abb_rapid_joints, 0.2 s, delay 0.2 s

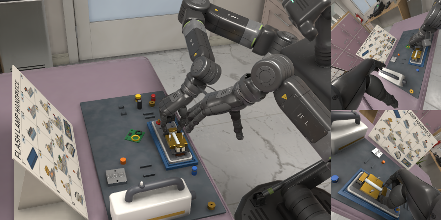R joints 128 41 -108 123 63 -76 90, 525 -126 77, -2 -1 -100, 100 -5 -2, 15, tips 14 24 124, 15 63 126, 6 45 63, -10 43 56, -22 42 51. L joints 127 48 -70 104 98 -85 21, 521 148 291, 0 0 -100, -77 64 0, 96, tips 15 12 123, 21 -106 124, 4 -106 125, -13 -107 122, -28 -104 102. Torso joints 97. Camera 922 867 950, -28 -75 -60, -94 33 3
T_ROB_R: MoveAbsJ [127.7,40.6,-107.7,123.4,62.7,-76.4,90.4], vmax, fine, tool0;
T_ROB_R: g_MoveTo 15.0;
T_ROB_R: Set_thumb [14.0,24.2,124.3];
T_ROB_R: Set_index [15.2,63.5,125.6];
T_ROB_R: Set_middle [6.5,45.0,62.7];
T_ROB_R: Set_ring [-9.9,43.2,55.6];
T_ROB_R: Set_little [-21.7,41.9,51.0];
T_ROB_L: MoveAbsJ [126.8,47.9,-69.6,103.8,98.4,-84.6,21.1], vmax, fine, tool0;
T_ROB_L: g_MoveTo 96.0;
T_ROB_L: Set_thumb [15.1,12.0,123.1];
T_ROB_L: Set_index [21.1,-105.7,124.2];
T_ROB_L: Set_middle [4.0,-106.2,125.3];
T_ROB_L: Set_ring [-12.5,-106.9,121.5];
T_ROB_L: Set_little [-28.1,-104.4,102.2];
Set_torso [96.7];

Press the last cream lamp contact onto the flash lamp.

T_ROB_R: MoveAbsJ [129.9,41.2,-105.4,122.1,66.3,-75.8,84.8], vmax, fine, tool0;
T_ROB_R: g_MoveTo 33.4;
T_ROB_R: Set_thumb [15.0,10.9,124.3];
T_ROB_R: Set_index [15.1,83.6,124.8];
T_ROB_R: Set_middle [6.5,43.9,66.7];
T_ROB_R: Set_ring [-9.9,41.2,59.6];
T_ROB_R: Set_little [-20.7,39.9,54.0];
